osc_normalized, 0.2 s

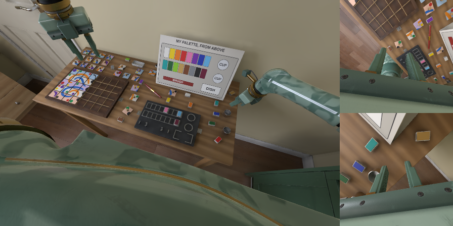R 550 -185 52, 15 22 -97, 83 -56 0, 37. L 392 410 297, -1 0 -100, 65 -76 0, 44. Base. Camera 117 20 583, 44 15 -88, 31 -95 0

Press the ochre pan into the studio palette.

[0.312, -0.023, -0.007, 0.050, -0.044, -0.153, 0.33, 0.000, 0.000, 0.000, 0.000, 0.000, 0.000, 0.21, 0.000, 0.000, 0.000]
